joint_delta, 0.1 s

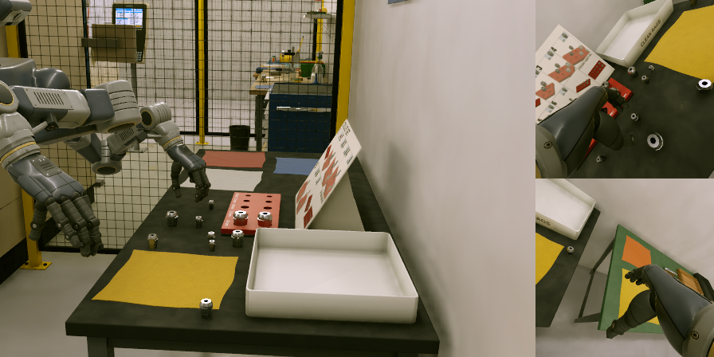R joints -19 106 69 121 -77 -98 -85, 359 -393 213, 0 0 -100, 96 -28 0, 96, tips 15 -12 123, 21 106 124, 4 106 125, -13 107 122, -28 104 102. L joints 74 57 -70 120 60 -85 9, 433 239 93, 1 0 -100, -92 39 -1, 49, tips 15 -15 124, 24 -79 125, 6 -79 125, -10 -40 66, -21 -39 60. Torso joints 537. Base. Camera 721 -1202 554, -5 96 -27, 100 6 2

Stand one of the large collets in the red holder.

R500500500500501501500500 L575472465566497486500499t500500500i500500500m500500500r500501500l501499499 B500500500
